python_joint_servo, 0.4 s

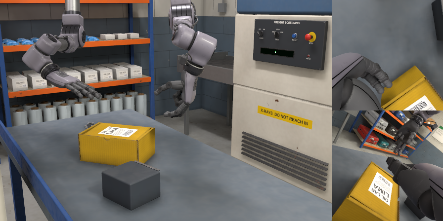R joints 5 -1 89 48 -79 -75, 448 -114 171, 7 23 -97, 30 92 24, 28, tips 55 104 75, 30 141 100, 5 153 102, -20 145 97, -44 122 85. L joints 36 5 50 28 -95 72, 547 204 208, -24 -86 -46, -12 -44 89, 60, tips 14 -9 124, 24 -84 125, 5 -84 126, -11 -40 66, -27 -38 60. Torso joints 704. Base. Camera 1759 307 505, -96 -7 -26, -8 100 -1
right.servo_j([0.093, -0.014, 1.560, 0.836, -1.380, -1.303])
right.gripper.move(0.028)
right.move_thumb(0.055, 0.104, 0.075)
right.move_index(0.030, 0.141, 0.100)
right.move_middle(0.005, 0.153, 0.102)
right.move_ring(-0.020, 0.145, 0.097)
right.move_little(-0.044, 0.122, 0.085)
left.servo_j([0.625, 0.086, 0.880, 0.495, -1.653, 1.250])
left.gripper.move(0.060)
left.move_thumb(0.014, -0.009, 0.124)
left.move_index(0.024, -0.084, 0.125)
left.move_middle(0.005, -0.084, 0.126)
left.move_ring(-0.011, -0.040, 0.066)
left.move_little(-0.027, -0.038, 0.060)
torso.move(0.704)
base.move(0.000, 0.000, 0.000)

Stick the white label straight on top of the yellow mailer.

finish()
